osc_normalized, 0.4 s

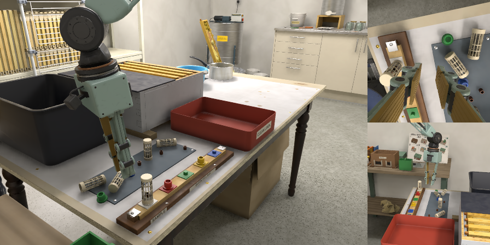R 743 568 869, -6 -15 -99, 95 -30 -1, 31. Camera 219 1003 1250, 56 -74 -37, -79 -61 0

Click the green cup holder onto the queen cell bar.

[0.228, 0.233, -0.199, -0.089, 0.011, 0.404, 0.65]
